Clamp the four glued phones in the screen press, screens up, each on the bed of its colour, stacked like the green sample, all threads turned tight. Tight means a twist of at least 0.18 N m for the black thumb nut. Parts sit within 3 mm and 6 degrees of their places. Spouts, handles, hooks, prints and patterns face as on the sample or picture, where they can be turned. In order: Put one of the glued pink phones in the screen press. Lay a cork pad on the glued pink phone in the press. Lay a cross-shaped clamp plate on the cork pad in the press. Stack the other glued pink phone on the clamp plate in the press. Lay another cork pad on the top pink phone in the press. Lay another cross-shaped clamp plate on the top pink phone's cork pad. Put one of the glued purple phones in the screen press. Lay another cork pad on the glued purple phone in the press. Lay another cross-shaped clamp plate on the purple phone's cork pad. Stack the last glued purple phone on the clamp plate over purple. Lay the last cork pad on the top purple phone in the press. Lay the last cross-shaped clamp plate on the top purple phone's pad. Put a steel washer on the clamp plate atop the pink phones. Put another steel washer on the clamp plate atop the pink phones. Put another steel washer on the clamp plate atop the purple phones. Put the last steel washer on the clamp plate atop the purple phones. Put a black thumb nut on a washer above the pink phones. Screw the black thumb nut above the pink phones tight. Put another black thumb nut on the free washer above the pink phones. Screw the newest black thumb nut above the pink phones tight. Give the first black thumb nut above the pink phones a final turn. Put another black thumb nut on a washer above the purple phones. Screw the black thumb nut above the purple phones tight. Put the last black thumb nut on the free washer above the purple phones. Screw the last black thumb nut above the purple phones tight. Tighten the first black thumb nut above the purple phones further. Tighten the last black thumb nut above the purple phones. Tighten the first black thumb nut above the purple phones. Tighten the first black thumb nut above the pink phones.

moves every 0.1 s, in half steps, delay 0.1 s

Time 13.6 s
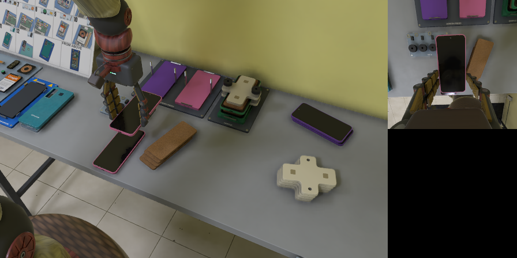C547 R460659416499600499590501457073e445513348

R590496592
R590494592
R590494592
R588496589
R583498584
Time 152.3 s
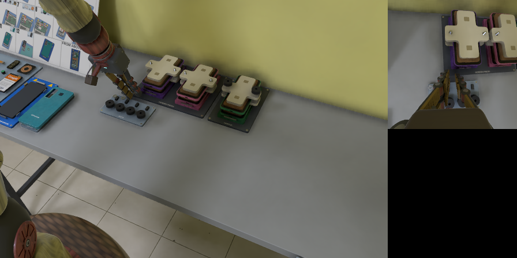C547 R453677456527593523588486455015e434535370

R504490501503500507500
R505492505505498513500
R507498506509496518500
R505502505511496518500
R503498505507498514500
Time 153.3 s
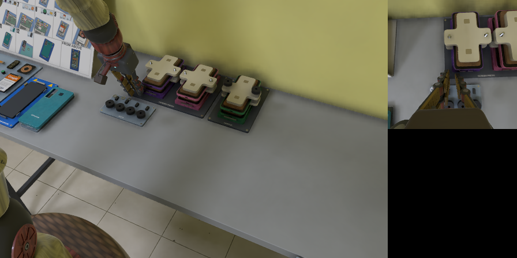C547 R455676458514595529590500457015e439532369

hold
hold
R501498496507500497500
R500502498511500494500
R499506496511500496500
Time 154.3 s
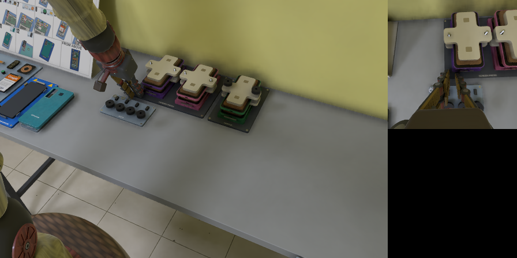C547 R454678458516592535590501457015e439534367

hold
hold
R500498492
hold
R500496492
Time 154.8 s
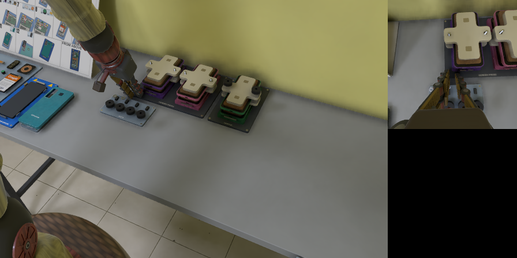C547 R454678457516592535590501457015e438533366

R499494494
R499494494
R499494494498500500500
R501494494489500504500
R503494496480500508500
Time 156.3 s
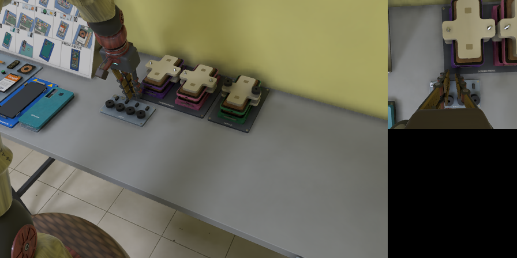C547 R454677456508598518590500457015e441532373

R499496496
hold
hold
R502496498
R502496500
R504496503
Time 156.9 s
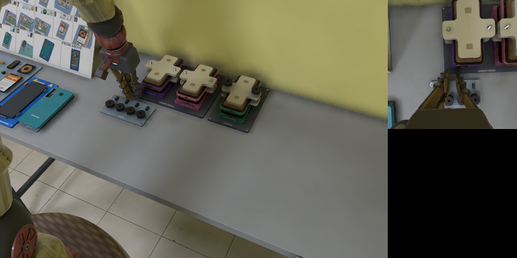C547 R454677456508598519590500457015e441532373

R503496505
R505496505
hold
hold
hold
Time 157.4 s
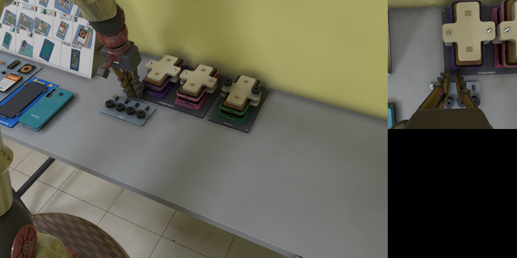C547 R454677457508598518590500457015e441532373

R498490498
R497486495496500501506
R488482489482500509500
R477486483468500516500
R476492487473500515500
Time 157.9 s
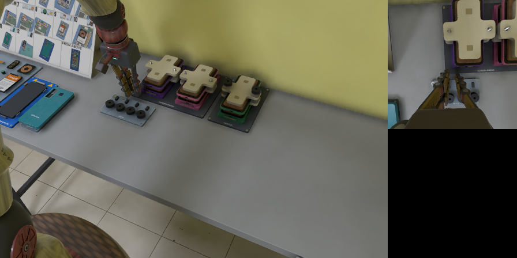C547 R453675456505599511590500457015e441532374

R482498488484500507500
hold
hold
R500496498500500502500
R500498498
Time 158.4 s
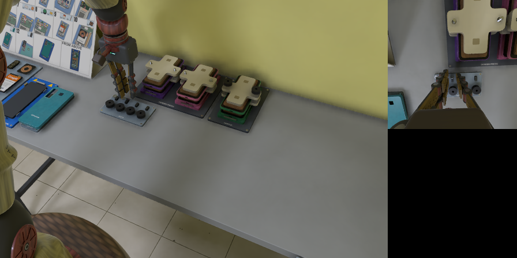C547 R450675454501600501590500457021e441534377

hold
hold
hold
R500502498
R500510498
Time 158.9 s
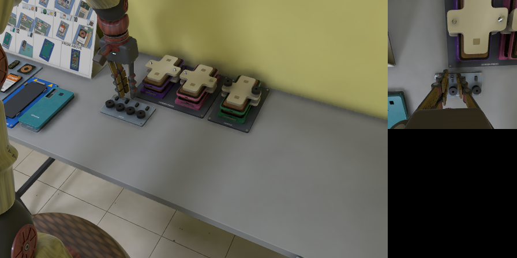C547 R449675454500600500590500457021e442534377

R500516498
R500514498
R501506496
hold
hold
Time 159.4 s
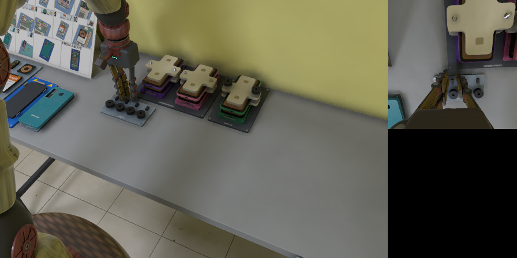C547 R450678455500600500590500457021e442536379

R500498498500500500488
R500498498
hold
Re503496515
hold
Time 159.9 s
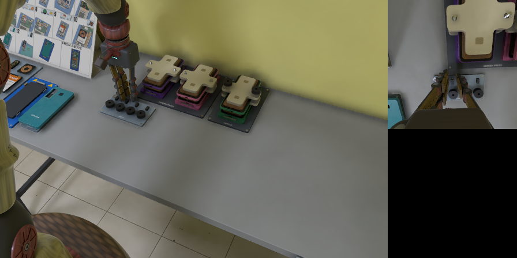C547 R450678454500600500590500457021e442536379

hold
hold
hold
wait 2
R500490498500500500496
R501484496504500499508
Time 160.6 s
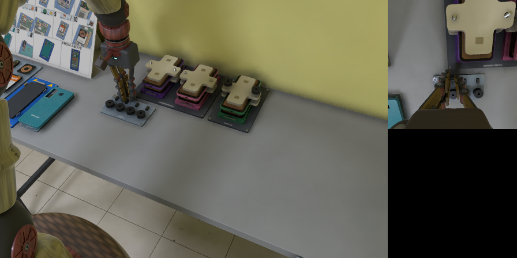C547 R450679454500600500590500457011e442536380

R499482494518500491500
R498486489530500484500
R495490485532500482500
R493494486527498487500
R496500491516498493500
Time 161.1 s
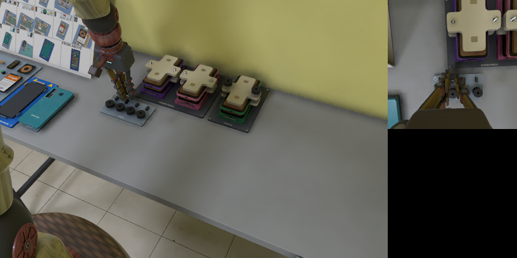C547 R449676453508598516590500457011e439530372

hold
R500502500
hold
hold
R499500496500500500510
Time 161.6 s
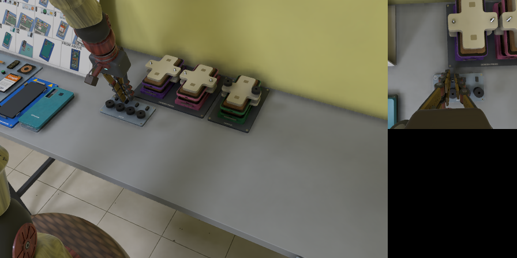C547 R449677452511597523590500457011e438529370

R499500496500500502506
hold
hold
R501500496500500500500
hold
hold
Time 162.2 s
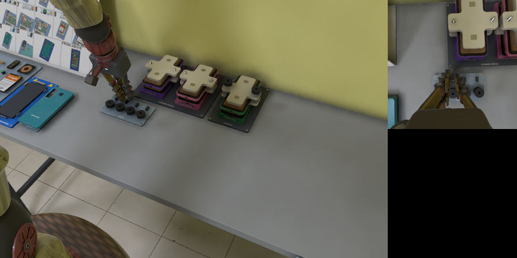C547 R449677452510597523590500457011e438529370

hold
hold
hold
hold
R500494498
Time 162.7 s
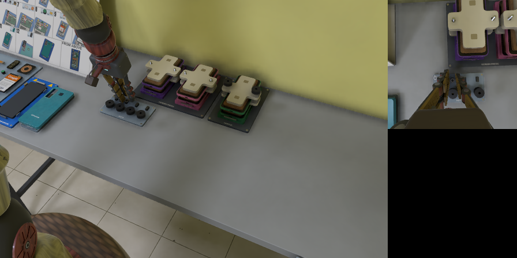C547 R449677452510597523590500457017e438529370

R500494498
R500492498
R501492496498500500500
R499492494489500506500
R498496491475500511500
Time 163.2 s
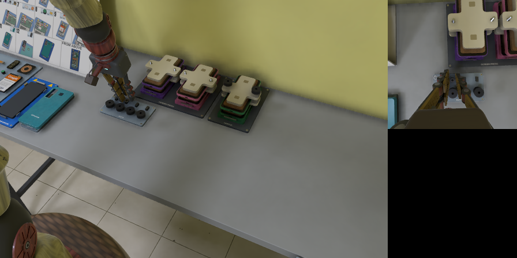C547 R449676452510597522590500457017e438528370

R498498491468500516500
R499502494470500516500
R501500494482500511500
hold
hold
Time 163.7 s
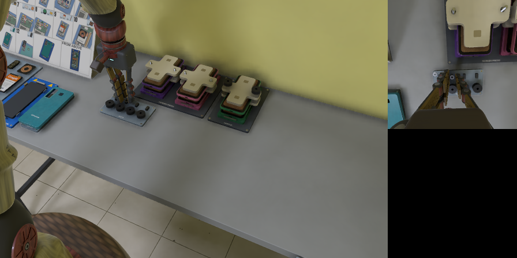C547 R448677451500600501590500457017e441533377

R499494496500502500500
hold
R500498500
hold
hold
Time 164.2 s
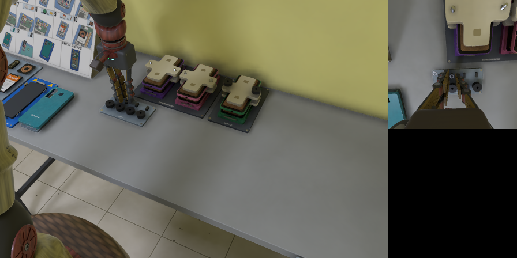C547 R448677451500600500590500457017e441533377

R501496496500510500500
R501496496500520500500
R501498496500524500500
R500498498500522500500
R498502498500514500500
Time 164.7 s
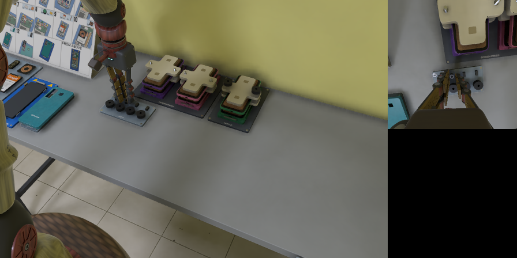C547 R448677451500600500585500447017e441533377

R498504498
hold
hold
R501496496502500500492
hold
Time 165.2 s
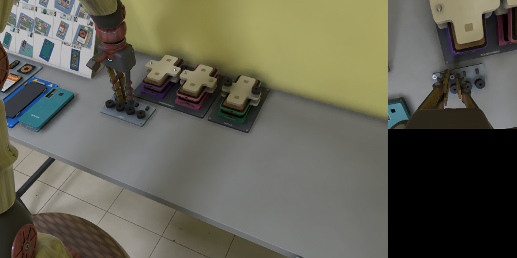C547 R448678451500600500582500442017e441534378

hold
hold
hold
hold
hold
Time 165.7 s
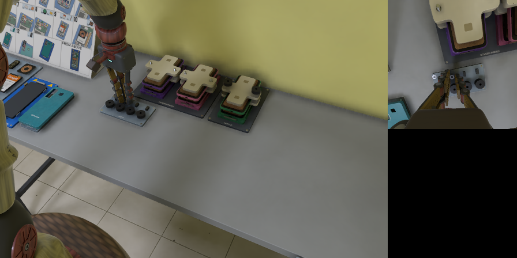C547 R448678451500600501582501442011e441533377

hold
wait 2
R503486496
R503474496
R503450496
R503432496
